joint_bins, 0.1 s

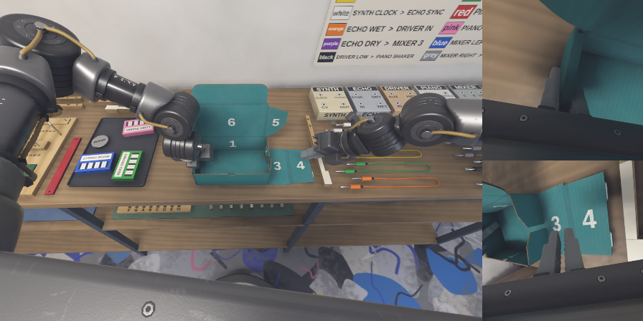R joints 91 43 -113 113 -31 -8 -31, 525 -139 84, 26 56 -79, 14 -83 -54, 7. L joints 93 22 -122 116 -65 -38 9, 521 195 23, 46 6 -89, 13 -99 0, 9. Torso joints 736. Base. Head 7 55. Camera 121 8 601, 57 7 -82, 12 -99 0

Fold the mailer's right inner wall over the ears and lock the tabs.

120 130 127 105 135 164 106 20 128 128 128 128 128 128 128 0 128 128 128 128 128 128
